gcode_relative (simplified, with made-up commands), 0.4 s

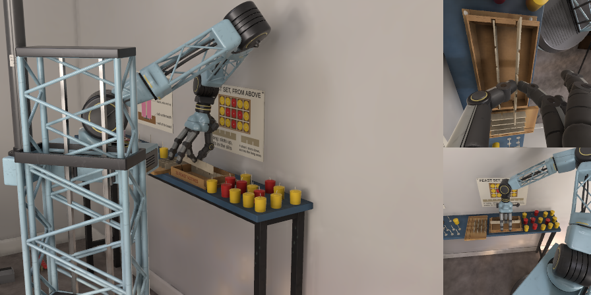R 581 -115 91, -8 12 -99, -75 64 14, 0, tips 0 -12 175, 30 95 176, 0 8 178, -30 95 176. Camera -1497 -778 609, 94 26 -22, 26 -97 0

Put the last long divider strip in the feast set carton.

G91 G1 X-0.8 Y-0.7 Z-0.9 A-0.3 B-0.2 C0.5 S0.0
